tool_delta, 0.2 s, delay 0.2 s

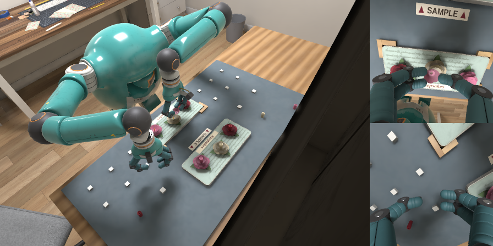R -151 648 361, -1 100 1, 96 1 28, 30, tips 0 -24 129, 12 23 131, -12 23 130. L -80 638 594, 1 100 1, -60 1 -80, 18, tips 0 20 129, 12 -15 130, -12 -15 130. Base. Camera 715, -6 77 64, 100 7 0

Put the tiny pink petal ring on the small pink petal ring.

R416453506499500467501t500500500i500500500m500500500 L469568502500499504498t500499500i500500499m500501500 B500500500
